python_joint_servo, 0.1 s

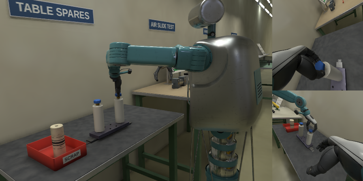R joints 96 55 -81 136 -107 59 -109, 393 -72 290, -18 38 -91, 92 40 -1, 72, tips 15 3 124, 21 90 126, 4 90 125. L joints 107 43 -107 91 97 -43 0, 576 162 220, 0 0 -100, -69 73 0, 31, tips 15 -24 124, 21 -70 125, 4 -70 125. Torso joints 291. Camera -267 1068 472, 60 -77 -19, -79 -61 -5
right.servo_j([1.682, 0.957, -1.409, 2.372, -1.869, 1.022, -1.897])
right.gripper.move(0.072)
right.move_thumb(0.015, 0.003, 0.124)
right.move_index(0.021, 0.090, 0.126)
right.move_middle(0.004, 0.090, 0.125)
left.servo_j([1.876, 0.756, -1.861, 1.596, 1.685, -0.751, 0.000])
left.gripper.move(0.031)
left.move_thumb(0.015, -0.024, 0.124)
left.move_index(0.021, -0.070, 0.125)
left.move_middle(0.004, -0.070, 0.125)
torso.move(0.291)

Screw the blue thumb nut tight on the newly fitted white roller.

right.servo_j([1.686, 0.957, -1.406, 2.371, -1.863, 1.023, -1.899])
right.gripper.move(0.073)
right.move_index(0.021, 0.091, 0.126)
left.servo_j([1.709, 0.710, -1.612, 1.387, 1.932, -0.979, -0.624])
left.gripper.move(0.016)
left.move_thumb(0.016, -0.040, 0.120)
left.move_index(0.020, -0.060, 0.123)
left.move_middle(0.004, -0.066, 0.124)
torso.move(0.290)
